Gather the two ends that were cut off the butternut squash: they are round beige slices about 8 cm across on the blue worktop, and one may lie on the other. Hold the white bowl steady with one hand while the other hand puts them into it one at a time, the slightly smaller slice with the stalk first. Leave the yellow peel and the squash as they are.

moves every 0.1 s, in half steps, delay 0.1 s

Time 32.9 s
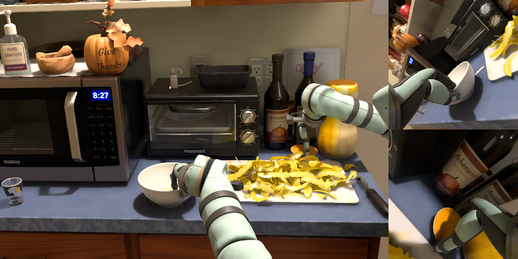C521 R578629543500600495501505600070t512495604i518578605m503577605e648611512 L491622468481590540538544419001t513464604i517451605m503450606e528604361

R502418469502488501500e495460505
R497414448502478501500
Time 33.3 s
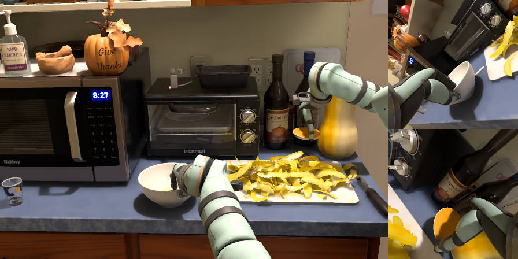C521 R577612535500600497490503599070t512495604i518578605m503577605e648601512 L491622468481590540538544419001t513464604i517451605m503450606e527604361

R441460433500466500500
R424478436500466500500e438480523
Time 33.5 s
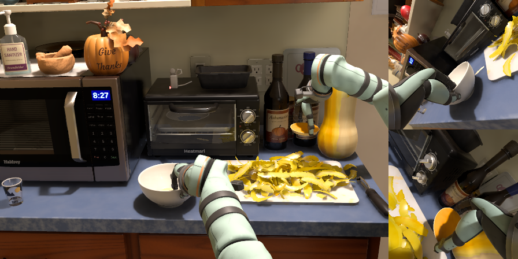C521 R572607528500600497477503597070t512495604i518578605m503577605e646596513 L491622468481590540538544419001t513464604i517451605m503450606e528604361

R416488441500468500500e425484524
R414490442500468500500
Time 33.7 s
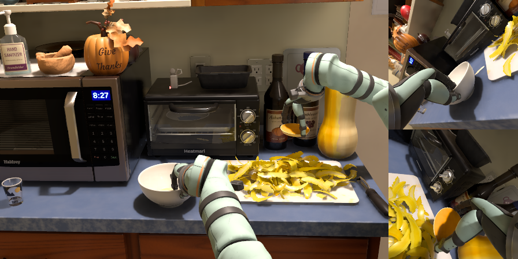C521 R563606521501600497465503594070t512495604i518578605m503577605e639593515 L491622468481590540538544419001t513464604i517451605m503450606e528604361

R415490444500466500500
R415492444499466502500
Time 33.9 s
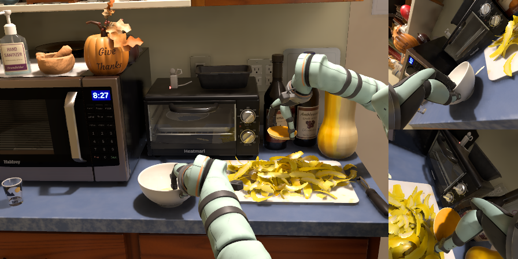C521 R554605515502600497454503589070t512495604i518578605m503577605e631591517 L491622468481590540538544419001t513464604i517451605m503450606e528604361

R416492449499466502500
R419494454499464502500
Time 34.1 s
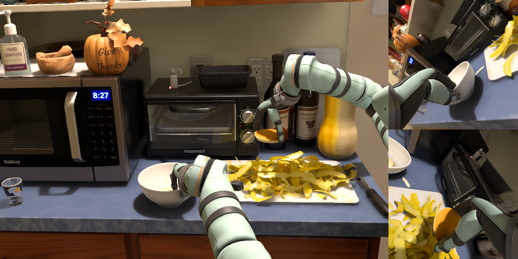C521 R544604509502600498443503582070t512495604i518578605m503577605e623588518 L491622468481590540538544419001t513464604i517451605m503450606e528604361

R420496458499464502500
R423494463499464502500
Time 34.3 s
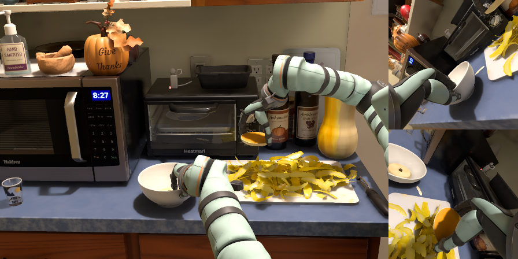C521 R535604504503600498432504573070t512495604i518578605m503577605e616585518 L491622468481590540538544419001t513464604i517451605m503450606e528604361

R426496466499466502500
R428498468499466502500
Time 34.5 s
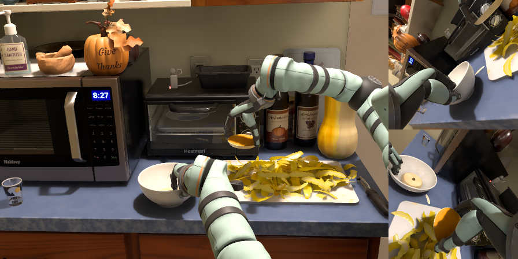C521 R526604501504600498423504563070t512495604i518578605m503577605e610581517 L491622468481590540538544419001t513464604i517451605m503450606e528604361

R427498470499464502500
R429498473499464504500
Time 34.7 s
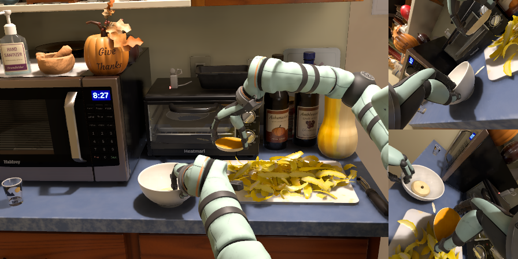C521 R518604497504600498415504553070t512495604i518578605m503577605e605578515 L491622468481590540538544419001t513464604i517451605m503450606e528604361

R429498473499466504500
R429496473501466502500
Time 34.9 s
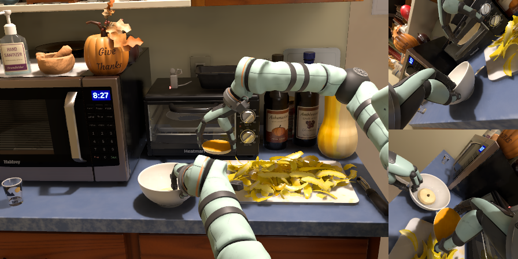C521 R510605494504600498409504541070t512495604i518578605m503577605e600574513 L491622468481590540538544419001t513464604i517451605m503450606e528604361

R429498473501464502500
R429500473499464502500e441490472
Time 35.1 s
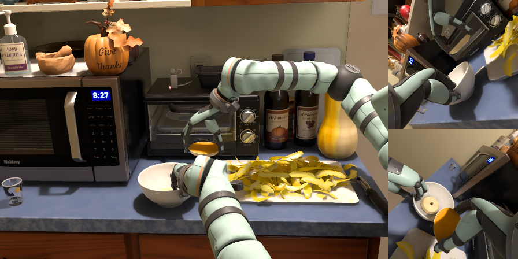C521 R502605491504600499404504528070t512495604i518578605m503577605e594571510 L491622468481590540538544419001t513464604i517451605m503450606e528604361

R431502473499466502500t499511502i500494501e437498471
R431512473501466502500
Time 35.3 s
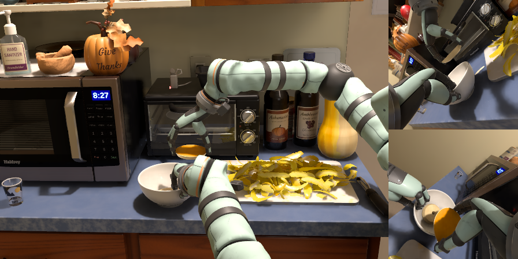C521 R494605488505600499401505515070t512495604i518578605m503577605e588570507 L491622468481590540538544419001t513464604i517451605m503450606e527604361

R442538478501472504500
R458566485499480502500
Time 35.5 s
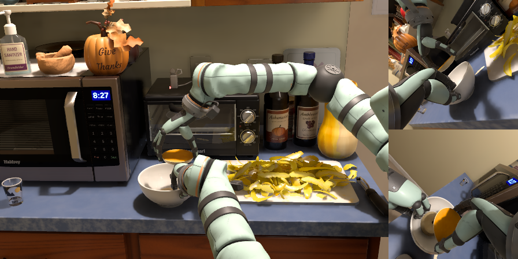C521 R486608485504600500400504502070t511495604i518578605m503577605e581570503 L491622468481590540538544419001t513464604i517451605m503450606e527604361

R477570492501488502500
R495562497e486508496
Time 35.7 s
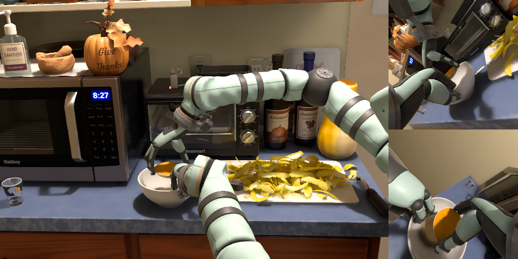C521 R482616484504600500400504496070t511495604i518578605m503577605e577571502 L491622468481590540538544419001t513464604i517451605m503450606e527604361

R502544499e493500496
R502526499t501511501e493498494
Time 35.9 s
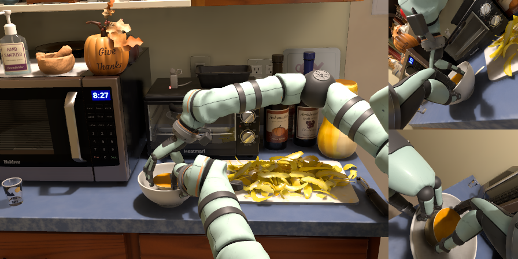C521 R482623484504600500400504495070t511495604i518578605m503577605e576572502 L491622468481590540538544419001t513464604i517451605m503450606e527604361

R502512499
hold
